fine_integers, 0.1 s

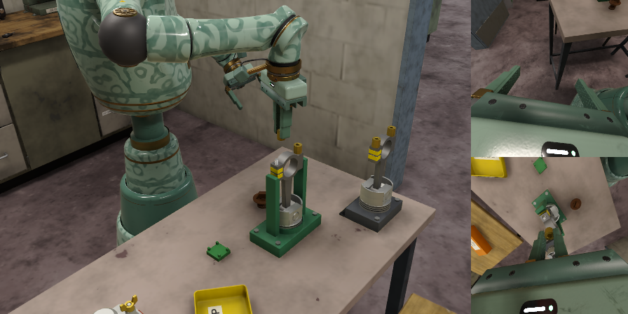R 365 -462 1085, -1 1 -100, -36 93 1, 16. L 346 169 875, 47 -67 -57, -87 -44 -20, 110. Base. Camera 256 -1341 1555, 1 86 -52, 100 -3 -4
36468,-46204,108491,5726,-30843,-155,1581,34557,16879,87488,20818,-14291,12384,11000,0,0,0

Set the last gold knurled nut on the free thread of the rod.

35728,-48280,107153,6655,-30613,-32,35,34544,16900,87488,20823,-14299,12388,11000,3,-5,-1
